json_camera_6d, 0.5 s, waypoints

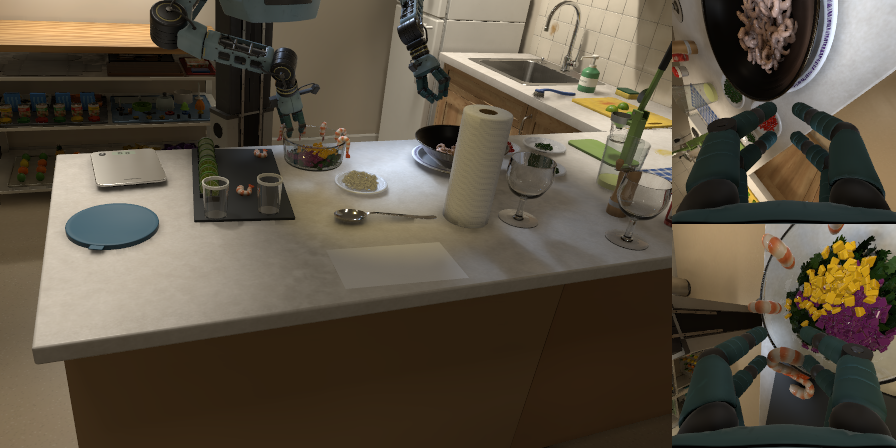R -128 -288 1698, 3 57 82, 36 76 -54, 33, tips 19 -25 131, 19 24 130, -19 28 131, -19 -28 131. L 328 -412 1875, 41 90 13, -71 23 66, 15, tips 19 16 131, 19 -15 131, -19 -16 131, -19 15 131. Base. Camera 1570, 9 -88 -47
{"right": {"position": [-0.128, -0.288, 1.698], "rotation": [0.934, -0.310, 0.178, 0.356, 0.760, -0.543], "gripper": 0.033, "thumb": [0.019, -0.025, 0.131], "index": [0.019, 0.024, 0.130], "middle": [-0.019, 0.028, 0.131], "ring": [-0.019, -0.028, 0.131]}, "left": {"position": [0.328, -0.412, 1.875], "rotation": [-0.567, 0.365, -0.738, -0.712, 0.234, 0.662], "gripper": 0.015, "thumb": [0.019, 0.016, 0.131], "index": [0.019, -0.015, 0.131], "middle": [-0.019, -0.016, 0.131], "ring": [-0.019, 0.015, 0.131]}, "base": [0.000, 0.000, 0.000]}

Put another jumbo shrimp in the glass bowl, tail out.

{"right": {"position": [-0.128, -0.283, 1.700], "rotation": [0.934, -0.310, 0.178, 0.356, 0.758, -0.546], "gripper": 0.043, "thumb": [0.019, -0.031, 0.131], "index": [0.019, 0.031, 0.130], "middle": [-0.019, 0.031, 0.131], "ring": [-0.019, -0.031, 0.131]}, "left": {"position": [0.328, -0.412, 1.875], "rotation": [-0.567, 0.365, -0.738, -0.712, 0.234, 0.662], "gripper": 0.015, "thumb": [0.019, 0.016, 0.131], "index": [0.019, -0.016, 0.131], "middle": [-0.019, -0.016, 0.131], "ring": [-0.019, 0.016, 0.131]}, "base": [0.000, 0.000, 0.000]}
